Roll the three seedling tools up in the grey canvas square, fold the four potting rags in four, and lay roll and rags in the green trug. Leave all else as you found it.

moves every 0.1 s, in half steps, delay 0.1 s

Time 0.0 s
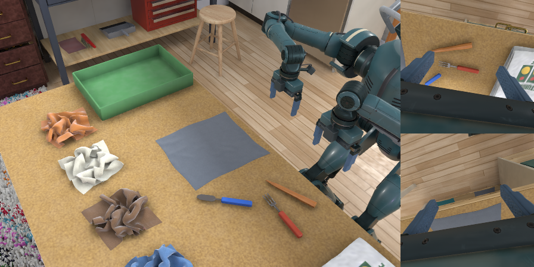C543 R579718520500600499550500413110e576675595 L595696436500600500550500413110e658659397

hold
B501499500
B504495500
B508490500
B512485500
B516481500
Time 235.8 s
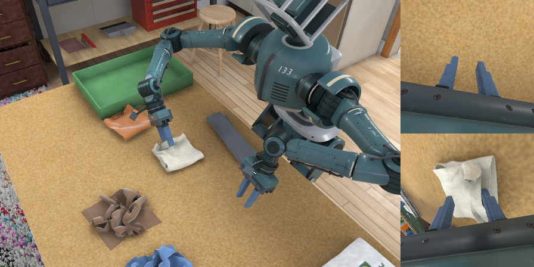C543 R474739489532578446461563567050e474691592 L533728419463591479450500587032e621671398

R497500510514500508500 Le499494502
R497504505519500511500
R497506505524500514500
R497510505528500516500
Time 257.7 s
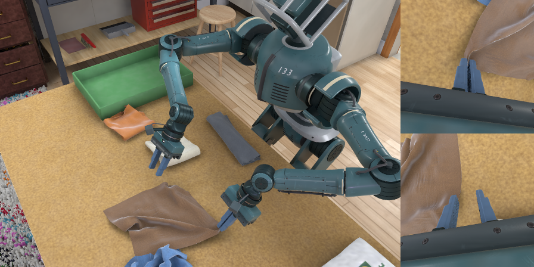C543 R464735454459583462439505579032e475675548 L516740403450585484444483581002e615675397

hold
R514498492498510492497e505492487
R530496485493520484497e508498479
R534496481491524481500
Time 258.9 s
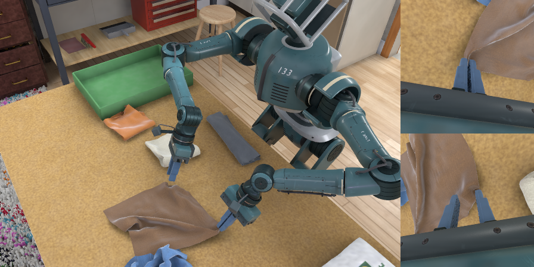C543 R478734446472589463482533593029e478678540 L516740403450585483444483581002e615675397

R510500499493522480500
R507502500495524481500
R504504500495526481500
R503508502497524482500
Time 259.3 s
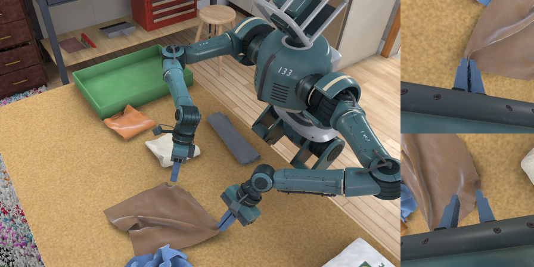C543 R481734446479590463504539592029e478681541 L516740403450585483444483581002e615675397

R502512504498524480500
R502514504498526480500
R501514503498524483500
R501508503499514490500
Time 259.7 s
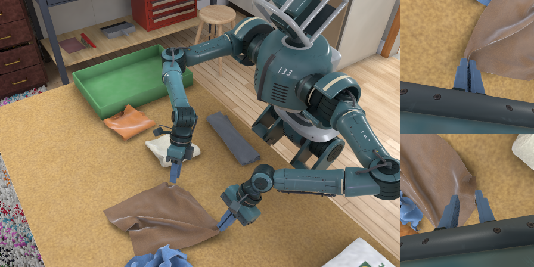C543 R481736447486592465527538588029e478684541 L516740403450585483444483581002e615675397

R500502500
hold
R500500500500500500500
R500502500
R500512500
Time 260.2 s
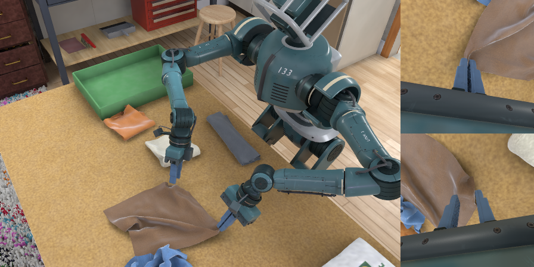C543 R481737447487593465532538587029e478685541 L516740403450585483444483581002e615675397

R499524497
R498528496
R497524498
R499520497
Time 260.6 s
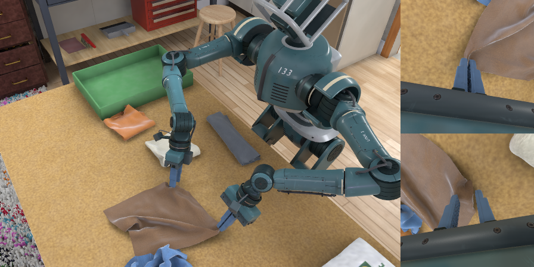C543 R481742446487593465532538587029e478687541 L516740403450585483444483581002e615675397

R501516498
R501510498
hold
hold
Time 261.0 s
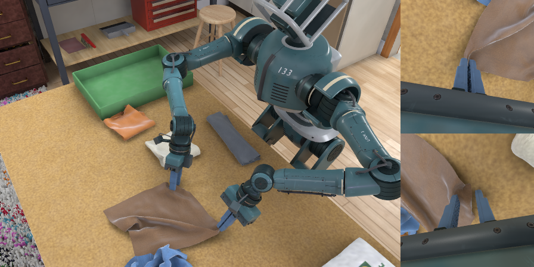C543 R481745446487593465532538587029e479689540 L516740403450585483444483581002e615675397

hold
R498502499508500498497
R498504499515500495500
R499504497517500494497
R499504497517500494500 L500500500502500501500
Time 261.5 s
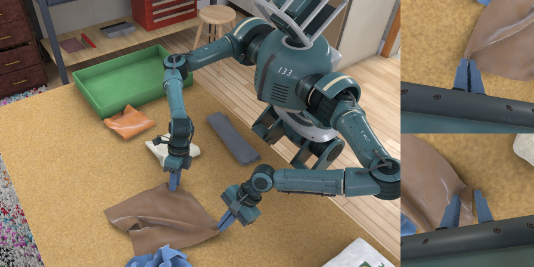C543 R480746446490596473533529590023e481688536 L516740403451585483444483581002e615675397

R500504496515500495497
R499502497512500495500
R499502497508500498497
R499502497505500499500
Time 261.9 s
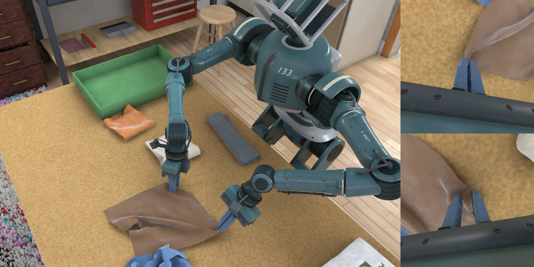C543 R480746445493598482534519592017e484688530 L516740403450585484444482581002e615675397

R499502497504500498497
R498500496504500498500
R498502496505500499497
R499502497505500499500
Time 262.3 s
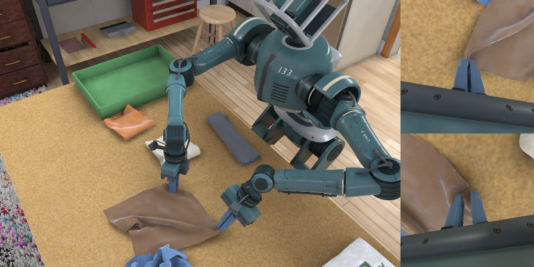C543 R480746444495599486534515593012e486688527 L516740403450585484444482581002e615675397

R499502497503500499497
hold
R498504496
R499504495
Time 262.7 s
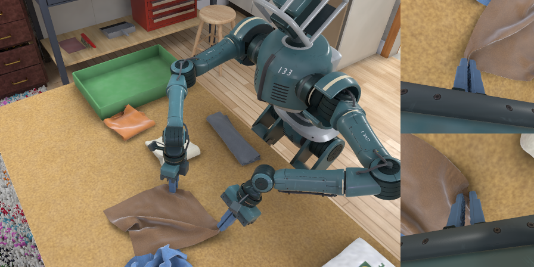C543 R480746444495599487534514593010e487687526 L516740403450585484444482581002e615675397

hold
R499504497
R499504497
hold
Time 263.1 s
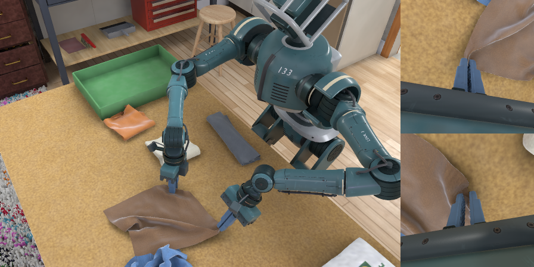C543 R480746444495599487534514593010e487687526 L516740403450585484444482581002e615675397

R499504497
hold
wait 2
R501504498500500500497
hold
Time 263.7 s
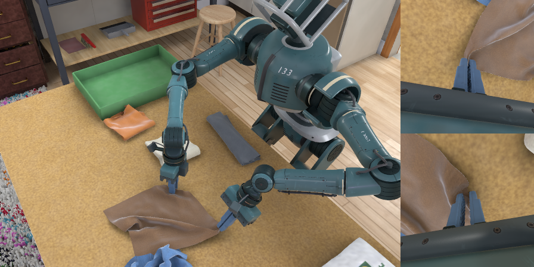C543 R480746443495599487534514593010e488687525 L516740403450585484444482581002e615675397

hold
R500508500
hold
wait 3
R500506500498500499500
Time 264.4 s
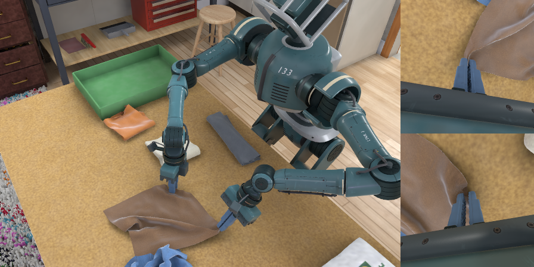C543 R479746443495599487534514593008e488687525 L516740403450585484444482581002e615675397

R500504500
R500500500498500499497
R501498498497500501500
R502494501494504503500
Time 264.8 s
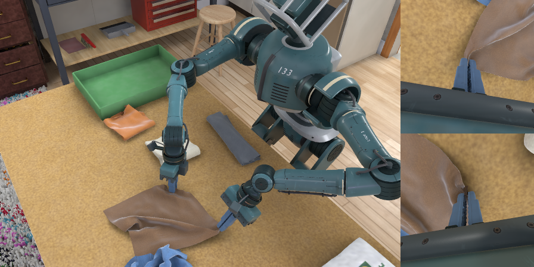C543 R479745443495599486534515593004e487687526 L516740403450585484444482581002e615675397

R501490503491506504500
R501484503491506504500
R503482502491506504500
R501488503494504503500
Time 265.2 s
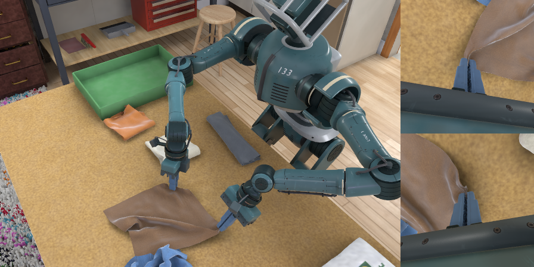C543 R480742444490597479537523590003e484686530 L516740403450585484444482581002e615675397

hold
hold
R500500500
hold
R501486505498502503500 L498488499498502499500
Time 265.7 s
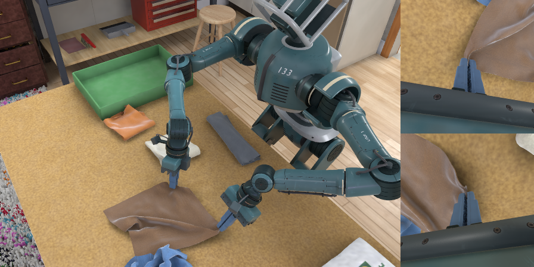C543 R480741444490597478538524589003e483686531 L516740403450585484444482581002e615675397

R504464514493506508500e484474523 L497470501498506499500
R505446519491510511500e481462528 L496456502497508498500
R504440521491510511500 L499450502497508498500e501482503
R507438520491510511500 L499444502497508498500
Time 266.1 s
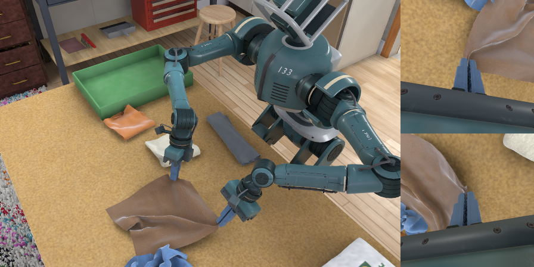C543 R481731447482595473541532585003e480679537 L515731404450585485448485584002e616672397

R508434518491510511500 L498438503498506499500
R509430519494510510500 L500434504499504497500
R508422521497510510500 L501426505
R510418522499510509500 L502418508
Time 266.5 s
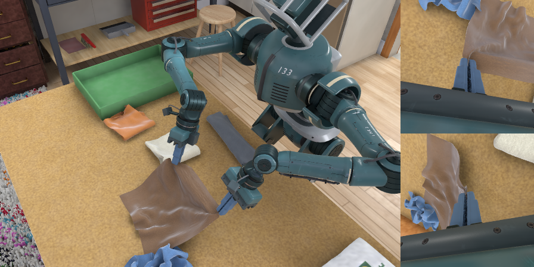C543 R483716452472591470544540580003e478670541 L515717405451586486451486586003e616668398

R513416521499510509500 L505416507
R516418521499510509500 L506418506e500474504
R517420519499510509500 L508420507e499470506
R521420519500508507500 L511418509e501472505
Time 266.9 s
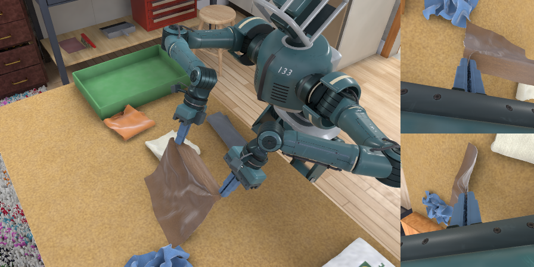C543 R486700455465589471547544577003e480662542 L516700407451586486451486586003e616665398

R523416520501506505500 L516416509e501474505
R524414519501506505500 L521414512e503474506
R526416520502506504500 L524416514e505474507
R527426521502506504500 L529426514
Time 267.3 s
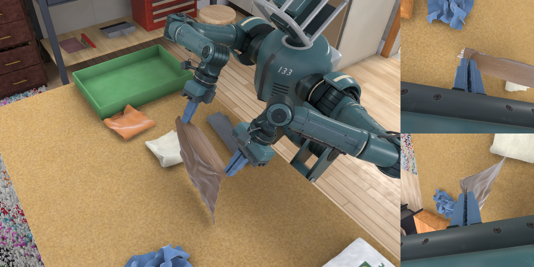C543 R491681459460587472549546574003e483652542 L520682410451586486451486586003e617659400

R529438522502506504500e525444508 L532440516
R532458521e525448512 L534460517
R534478522502504501500e520460514 L534480517
R535494523e517466515 L536494518
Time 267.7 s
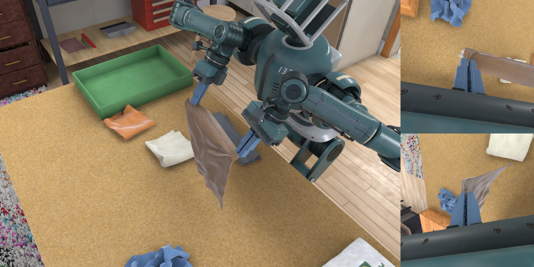C543 R498670464457587474550547573003e488641543 L527670414451586486451486586003e619655401

R537498524e515470514 L540498519
R540500526e514474513 L543500521
R542500527e517468515 L545500522
R546500529e520468514 L546500524
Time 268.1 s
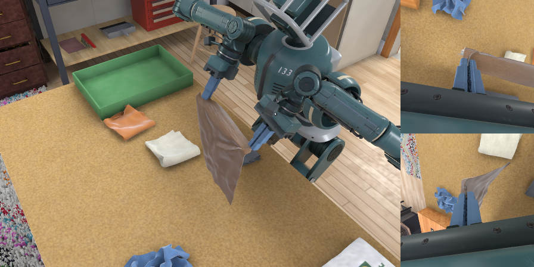C543 R507669469457587474551547572003e491634546 L535670419451586486451486586003e624657402

R548500528e521470512 L549502526
R535502523e517478510 L538502518
L518502506
R501502503
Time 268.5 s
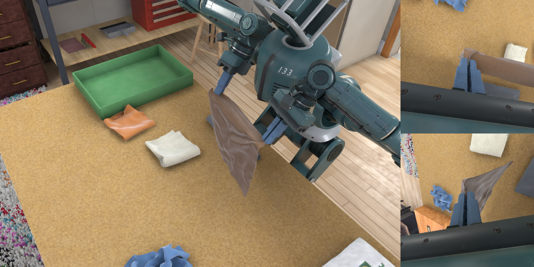C543 R515669474457586474551547572003e495628549 L544669424450586486451486586003e629660402

hold
hold
hold
hold
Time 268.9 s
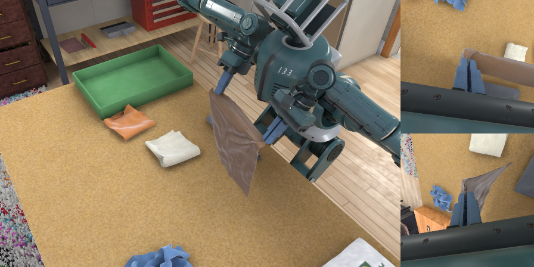C543 R515669474457587475551547573003e496628549 L544669424451586486451486586003e629660403

hold
hold
hold
hold
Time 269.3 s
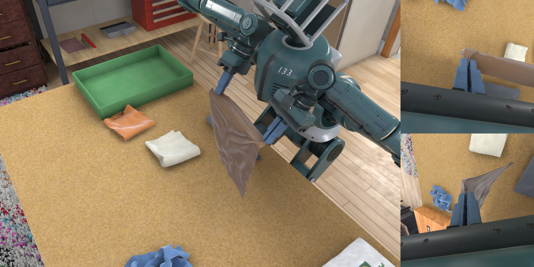C543 R515669474457587475551546573003e496628549 L544669424451586486451486586003e629660403

hold
hold
hold
hold
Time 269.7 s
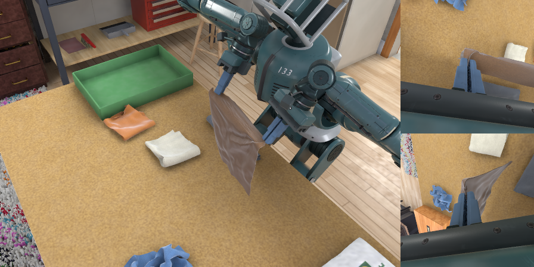C543 R515669474457587475551546573003e496628549 L544669424451586486451486586003e629660403

hold
hold
hold
hold
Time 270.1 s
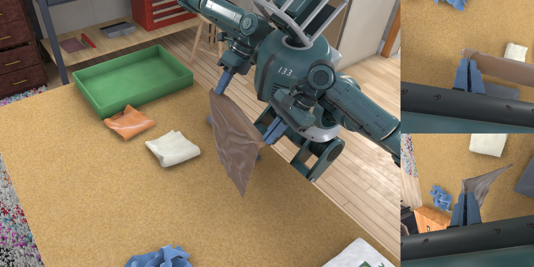C543 R515669474457587475551546573003e496628549 L544669424451586486451486586003e629660403

hold
hold
hold
hold
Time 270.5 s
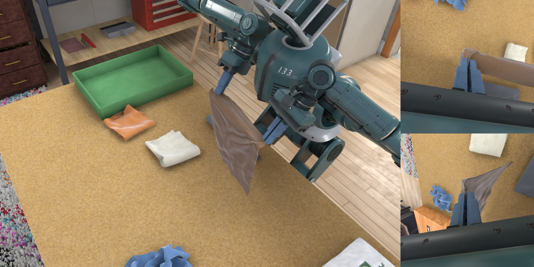C543 R515669474457587475551546573003e496628549 L544669424451586486451486586003e629660403

hold
hold
hold
hold
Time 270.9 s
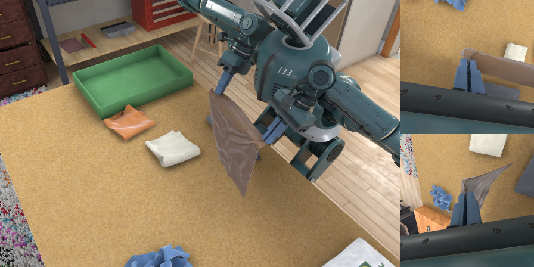C543 R515669474457587475551546573003e496628549 L544669424451586486451486586003e629660403

hold
hold
hold
hold
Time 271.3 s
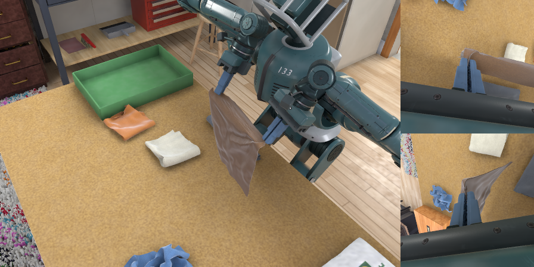C543 R515669474457587475551546573003e496628549 L544669424451586486451486586003e629660403

hold
hold
hold
hold
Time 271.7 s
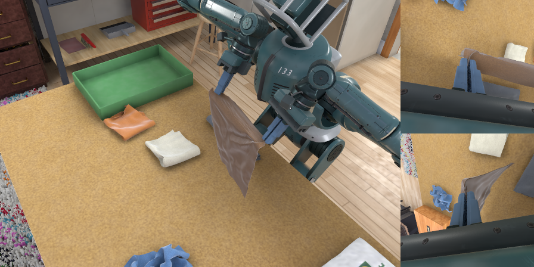C543 R515669474457587475551546573003e496628549 L544669424451586486451486586003e629660403

hold
hold
hold
hold
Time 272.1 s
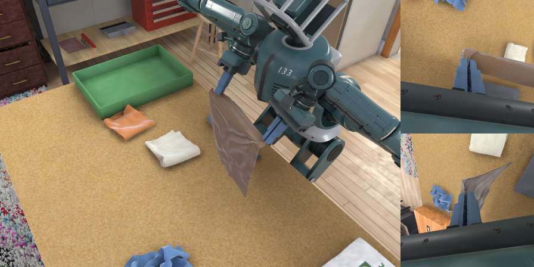C543 R515669474457587475551546573003e496628549 L544669424451586486451486586003e629660403

hold
hold
hold
hold
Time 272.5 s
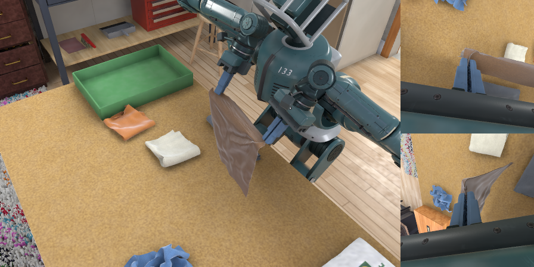C543 R515669474457587475551546573003e496628549 L544669424451586486451486586003e629660403

hold
R465508477502498501500 L467502476
R431512455503496502500 L435502457
R415518448504496500500 L419506448
R418520450503496502500 L424506451
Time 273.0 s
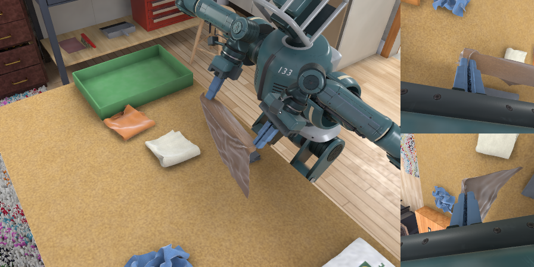C543 R506670468457587475549546574003e494630548 L535670419451586487451486586003e625658402

R423520453503494502500 L429506454e457480498
R426522457 L433508456e461480500
R427526458502496501500 L435510460
R427528458 L437514461
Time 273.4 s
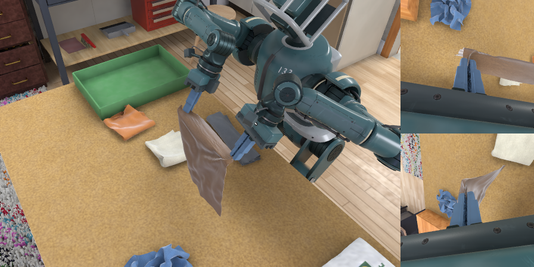C543 R488675457457587475546545577003e491638542 L518671409451586487451486586003e613653401

R427532458 L438518459
R428534460 L438524459
R432538462 L442530464
R439538466 L447532467
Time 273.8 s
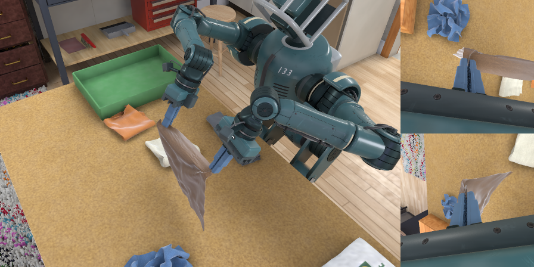C543 R474682448457587475546545577003e490644536 L505676402451586487451486586003e604653401

R449540472 L461534472
R461540480 L473536479
R473538487 L483538485
R482538492 L490538489
